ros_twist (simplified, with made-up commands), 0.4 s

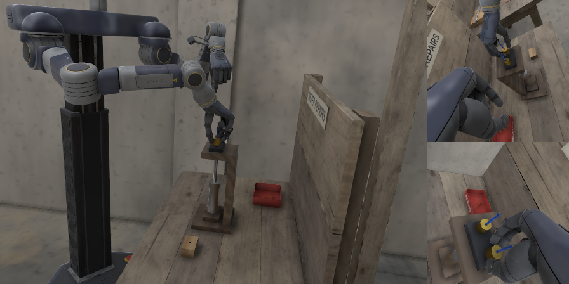R 509 160 311, 0 -1 -100, 12 99 -1, 22, tips 14 28 124, 24 66 125, 6 66 125, -10 39 63, -21 39 57. L 313 326 433, 0 0 -100, -86 52 0, 6, tips 15 -32 124, 15 -61 125, 6 -44 74, -9 -40 66, -22 -39 59. Base. Camera 1285 -613 642, -68 67 -30, 68 73 6

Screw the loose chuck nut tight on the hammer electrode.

right_twist: {linear: {x: 0.002, y: 0.000, z: 0.000}, angular: {x: 0.01, y: 0.00, z: 0.73}}
right_gripper: {position: 0.002}
right_thumb: {thumb_x: 0.002, thumb_y: 0.010, thumb_z: 0.000}
right_index: {index_x: 0.000, index_y: -0.009, index_z: 0.000}
right_middle: {middle_x: -0.001, middle_y: -0.012, middle_z: 0.000}
right_ring: {ring_x: 0.000, ring_y: 0.003, ring_z: 0.008}
right_little: {little_x: -0.001, little_y: 0.001, little_z: 0.006}
left_twist: {linear: {x: 0.000, y: 0.002, z: 0.000}, angular: {x: 0.00, y: 0.00, z: 0.00}}
left_gripper: {position: 0.006}
left_thumb: {thumb_x: 0.000, thumb_y: 0.000, thumb_z: 0.000}
left_index: {index_x: 0.000, index_y: 0.000, index_z: 0.000}
left_middle: {middle_x: 0.000, middle_y: 0.000, middle_z: 0.000}
left_ring: {ring_x: 0.000, ring_y: 0.000, ring_z: 0.000}
left_little: {little_x: 0.000, little_y: 0.000, little_z: 0.000}
cmd_vel: {linear: {x: 0.000, y: 0.000}, angular: {z: 0.000}}
